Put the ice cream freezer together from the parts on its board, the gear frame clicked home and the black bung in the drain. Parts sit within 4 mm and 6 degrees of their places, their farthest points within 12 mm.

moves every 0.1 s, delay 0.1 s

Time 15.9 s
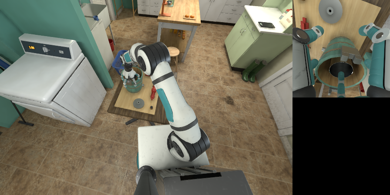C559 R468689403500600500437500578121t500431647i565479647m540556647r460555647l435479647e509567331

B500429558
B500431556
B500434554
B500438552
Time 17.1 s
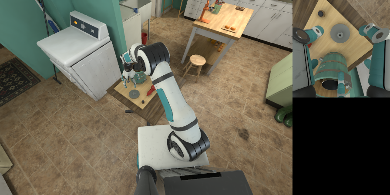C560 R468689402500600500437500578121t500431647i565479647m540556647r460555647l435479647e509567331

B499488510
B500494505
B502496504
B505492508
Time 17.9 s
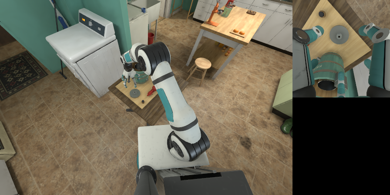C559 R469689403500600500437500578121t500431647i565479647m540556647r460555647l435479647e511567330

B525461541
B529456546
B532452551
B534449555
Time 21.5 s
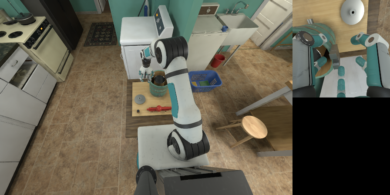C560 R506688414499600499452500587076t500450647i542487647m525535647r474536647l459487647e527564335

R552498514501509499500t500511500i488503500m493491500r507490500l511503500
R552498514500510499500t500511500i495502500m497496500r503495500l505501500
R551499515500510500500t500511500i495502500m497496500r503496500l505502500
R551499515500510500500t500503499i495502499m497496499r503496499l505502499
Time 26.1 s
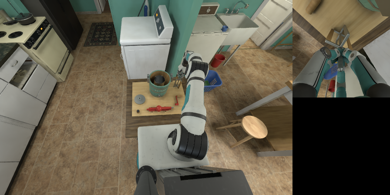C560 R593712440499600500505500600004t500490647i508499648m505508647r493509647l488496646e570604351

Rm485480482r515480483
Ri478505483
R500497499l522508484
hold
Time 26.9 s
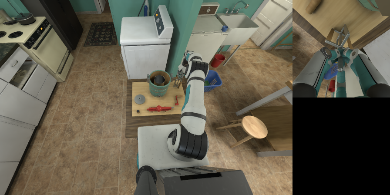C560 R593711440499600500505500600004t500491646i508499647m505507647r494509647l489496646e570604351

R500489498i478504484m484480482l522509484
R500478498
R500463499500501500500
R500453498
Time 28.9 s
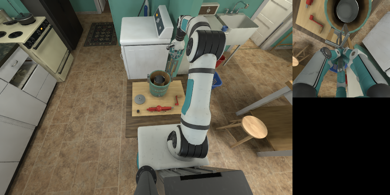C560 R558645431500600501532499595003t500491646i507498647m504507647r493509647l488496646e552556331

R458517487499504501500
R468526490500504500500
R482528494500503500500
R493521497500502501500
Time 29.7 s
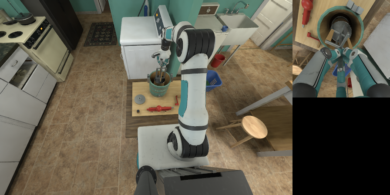C560 R537658425499600501540500592003t500491647i508498647m504507647r493509647l488496646e543555330

hold
hold
R502499499t499519487i482502488l523509483
R503500499
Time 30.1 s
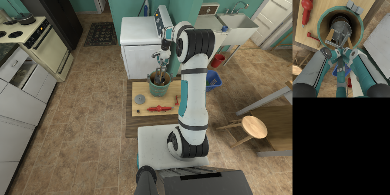C560 R537658425499600501540500592003t500491646i507498647m504508647r493509647l488497646e544555330

hold
hold
hold
R499506500500500499500t499520487i483502489
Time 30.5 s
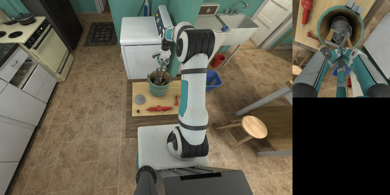C560 R537659425499600501540500592003t500491646i507498647m504508647r493509647l488496646e544555331

R499516500
R499529500
R500538499
R501545499501501500500
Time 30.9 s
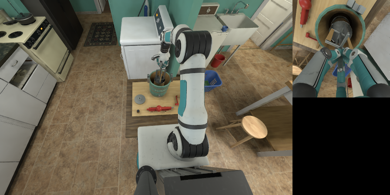C560 R537666426500600501540499592003t500491646i507498647m504508647r493509647l488497646e543559333

R501547499
R501548498t499520486i484501490
R501545498
R501536499
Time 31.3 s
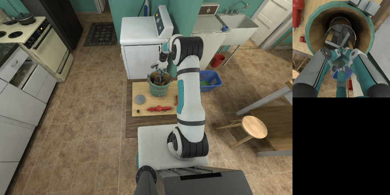C560 R537687425500600501541499591003t500491646i507498647m504508647r493509647l488497646e543567340

R501526499
R502519499
R502514498
R501512499
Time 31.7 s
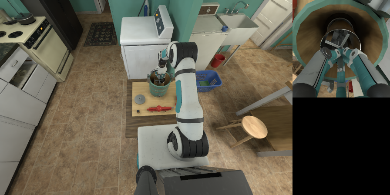C560 R537701425500600501541499591003t500491646i507498647m504508647r493509647l488497646e542575344

R500511499500499500500t499516490i488501493m486485486r511483488l518507488
R500506499500498500500t500505497i496500498m495495496r504494496l507503496
R501500499500497500500t500499500i501500500m500501500r500500499l499500500
Rr500501500
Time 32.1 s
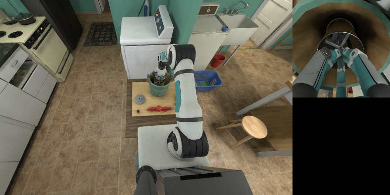C560 R537706425500600501540499592004t500490647i508498647m504508647r493509647l488496646e542578346

Rm500500499
Rt500500499i500499499m500500499r500500499l500500499
Rt500497499i503499499m501502499r498502499l498499499
Rt500493499i509497499m505507499r496505499l493498499
Rt500489500i512496500m507509500r495507500l489497500
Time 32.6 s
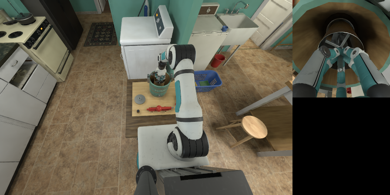C560 R537706425500600501538499593009t500488646i510497647m506510646r492511647l486496646e542578346

Rt500493501i509497501m506506501r497505501l493498501
R501498499i504498501l497499501
R501491499l501500500
R501481499l503500500
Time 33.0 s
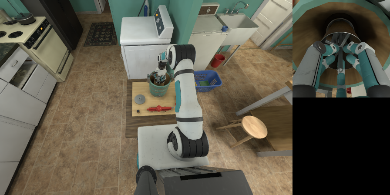C560 R537706425500600501538499593026t500479647i520494647m512517647r487517647l477493646e542578346

R500466499
R498456497t500499500i501500500m501501500l500500501
R485463488500499500500t500496500i505499500m503504500r497503500l496499501
R469478479500497500500t500492500i508498500m505507500r495506500l493498500
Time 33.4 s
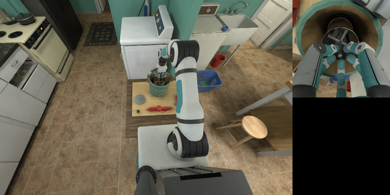C560 R536693425500600501538499593027t500478647i520493647m513517647r487517647l480493646e542570341

R458491473500496500500t500490500i510497500m506509500r494509500l490497500
R455497471500496500500t500489500i511496500m507509500r493510500l489497500
R455500469499495500500m505507500l491497500
R455500470499494500500
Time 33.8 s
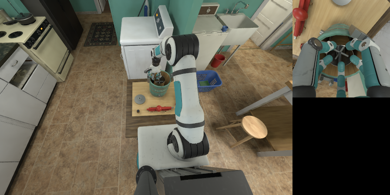C560 R520687415500600502533498594048t500468647i530490647m519525647r482525647l470490647e535561335

R456505471499494500500
R458512472500493501500i501500500
R464524475500492501500
R471535480500492500500
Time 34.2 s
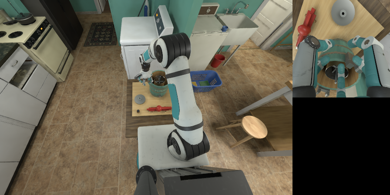C559 R500690402501600501524499597057t500464647i535489647m522529647r478530647l465489647e525559330

R480545486499493500500
R488550491500494501500
R493552493500494501500
R493552494500494501500
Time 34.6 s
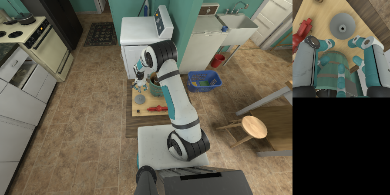C559 R490709396501600500513500599057t500464647i535489647m522530647r478530647l465489647e518569335

R493551494500496500500
R494547494500497500500
R495536495501497501500
R497525497501498501500
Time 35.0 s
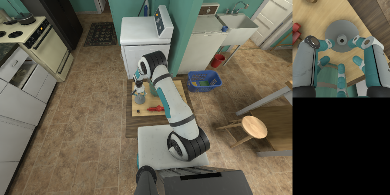C560 R487732394501600499506500600057t500464647i535489647m522530647r478530647l465489647e512585341

R499512498
hold
R501499499
hold
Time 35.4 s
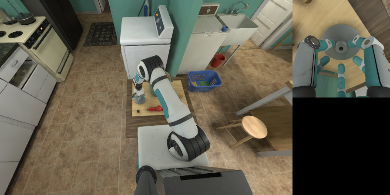C560 R486739393500600500505500600057t500464647i535489647m522530647r478530647l465489647e511591342

Rt500503500i498500500m499499500r501498500l501501500
R501503499t500505500i495502500m497496500r503495500l505502500
R501510499
R501517499t500502499i499501499m499499499r501498499l501500499
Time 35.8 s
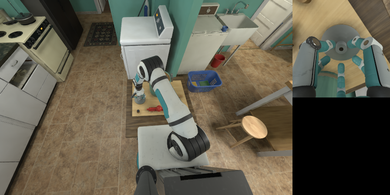C559 R486740393500600500505500600051t500467647i532490647m520528647r480527647l467490647e511591343

R501520499t500506498i494502498m496495498r504495498l506502498
R501518499t500502500i499500500m499499500r501499500l501500500
R501514499t500504501i497501501m498497501r503497501l503501501
R501507500t500503501i497501501m498498501r502497501l503501501
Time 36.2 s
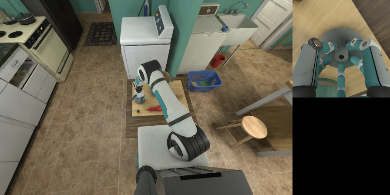C560 R486749393500600500505500600043t500471646i529491646m518525646r482524646l471491646e510598344

Rt500505500i496501500m498497500r503496500l504501500
Rt500506500i495501500m497496500r504495500l505501500
Rt500505500i495501500m497496500r503495500l505501500
Rt500505500i495501500m497496500r503496500l505501500
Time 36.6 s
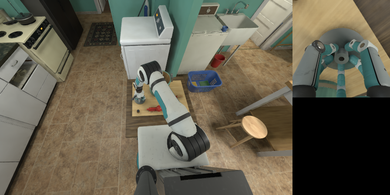C559 R486750393500600500505500600033t500477647i524492647m515521647r486519647l475492647e510600345

Rt500501500i495502500m497496500r500500499l505502500
Ri495502500m497496500r500500499l505502500
Ri500500499m500499500l505502500
Rt500503498i497501498m498497498r503496498l503501498
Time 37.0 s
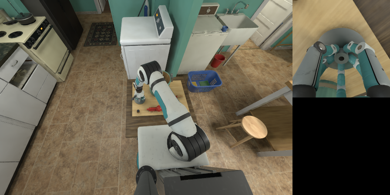C559 R486750393500600500505500600029t500478647i520493647m513518647r486519647l479493647e510600345

Rt500509496i490504495m494491495r507490495l509503495
R501499499t500513494i483506491m489485491r510486492l515505491
R501491499t500514493i481506490m488484489r511485490l517505490
R501481499r512485490l517505490
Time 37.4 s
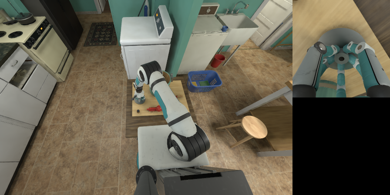C560 R486750393500600500505500600026t500480646i519493646m512517647r487517646l481494646e510600345

R502467500
R504456502
R506449503r512486491
R507447503
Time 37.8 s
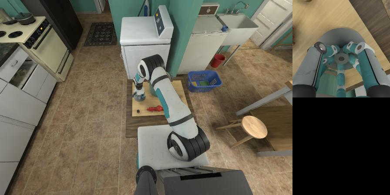C560 R487735394500600501505499600025t500481646i519493646m512517646r487517646l481494646e511589342

R508446503
R508446503i483507491
R508446503
R507446503
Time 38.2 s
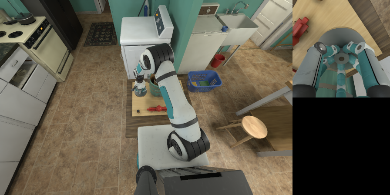C560 R490711395500600501505499600025t500481646i519493646m512517646r487517646l481494646e516572336

R508447504
R509448505
R517453509i483507490l517503491
R527460515
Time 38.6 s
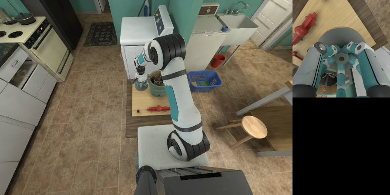C559 R493689398500600501505499600025t500481646i519493646m512517646r487517646l481494646e522558328

R537475522
R543489526
R546497527
R546498527
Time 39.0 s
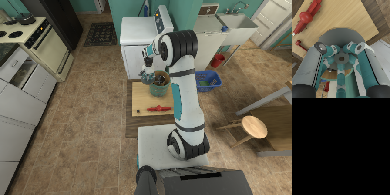C559 R509680408500600500505500600025t500481646i519493646m512517646r487517646l481494646e530555328

R546499527
R546499526i483508490r513487491
R544501525
R540504523
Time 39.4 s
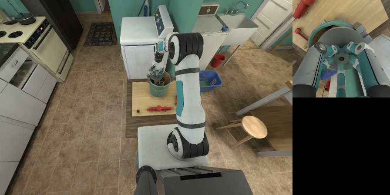C560 R529680420500600500505500600025t500481646i519494646m512517646r487517646l481494646e538560334

R526510514
R510513504
R500509499
hold
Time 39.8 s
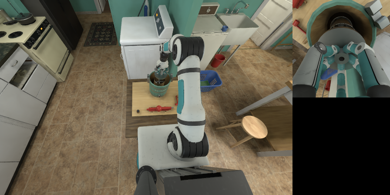C560 R538685425500600500505500600025t500481646i519494646m512517646r487517646l481494646e543566339

hold
hold
R501505498
R501511498
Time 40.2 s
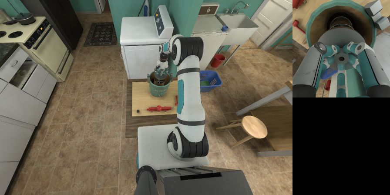C560 R537685425500600500505500600025t500481646i519494646m512517646r487517646l481494646e543567339

R501514498
R501514499
R501514499501500501500
R501514499
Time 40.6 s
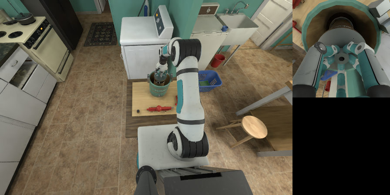C560 R537692425500600500505500600025t500481646i519494646m512517646r487517646l481494646e543569341

R501516499
R500518500
R500515500
R501511499
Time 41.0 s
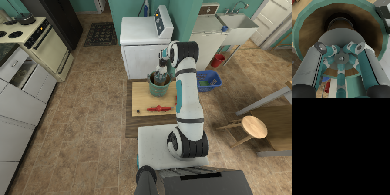C560 R537700425499600501505499600025t500481646i519494646m512517646r487517646l481494646e543574344

R501509499
R501509499t500509495i487506492m492488492r511490493l513502493
R501506499500498500500t500503499i495502498m497496498r504497498l505501498
R501502499500497500500t500499500i501500500m500501500r499500500l499500500
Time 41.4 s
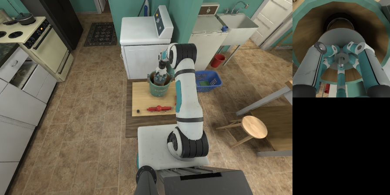C560 R537704425499600501504499600026t500481646i519493646m512517646r487518646l481494646e543577345

R501500499500498500500
Rt500499500m501500500r500501500
Rt500499500i501500500m501500500r500501500l499500500
Rt500497500i503499500m502502500r499503500l497499500
Rt500492500i508498500m505506500r496506500l493498500
Rt500489500i510497500m506508500r495508500l491497500
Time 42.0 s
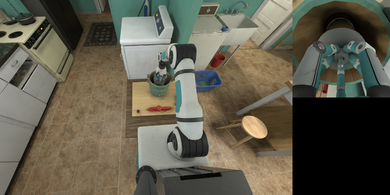C560 R537704425499600501502499600030t500478646i521493647m513519647r485519647l479493646e543577346

Rt500490500i509497500m506507500r495508500l491497500
R501499498t500493500i507498500m504505500r496507500l492497500
R501492498t500498500i502499500m501501500r499502500l497499500
R501484499t500503499i495502498m496495498r504495498l505502498
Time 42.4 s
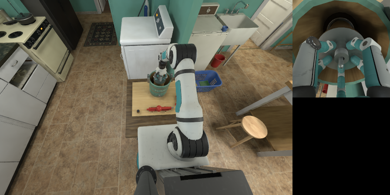C560 R537704425499600501502499600050t500467646i531490646m519526646r480527646l470490646e543577345

R501474499t500510497i486505495m492488495r509488495l514505495
R501468498t500499501i501500501m500500501r499501501l499500501
R501471499499500499500t500499502i502499502m502502502r499502502l498499502
R501479499t500500501i500500501m500500501r500500501l499500501
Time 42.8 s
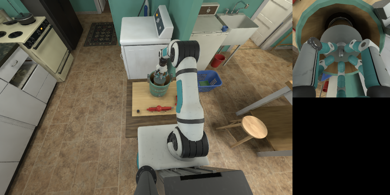C560 R537694425499600501502499600036t500472645i524492644m515520644r485521644l476492644e543571342

R500489499t500508497i490503496m493491496r506491496l510503496
Rt500501500i499500500m499500500r500499500l500500501
Rt500497501i504498502m503504502r498503502l496499502
Ri507498503l494498503
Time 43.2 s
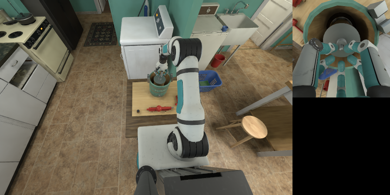C560 R537689425500600500502500600032t500474645i522493644m513518644r486519644l478493644e543568341

Rm503504501l496499501
Rt500491503i514496504m506508503r494508503l487496504
Rt500472506i539487505m515521505r485521505l461487505
Rt500455504i563479495m526536504r474536504l437479495
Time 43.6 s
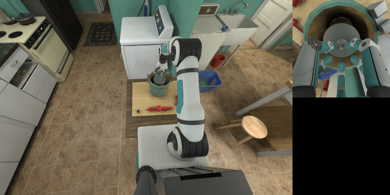C560 R537689425500600500502500600047t500468647i531490648m518525647r482525647l469490647e543569341

Rt500455498i562480486m526536500r474535500l438480486
Rt500470495i542486483m520528495r479528495l458486484
Rt500484495m512517494r487517494
Rt500492497i512496491l488496491
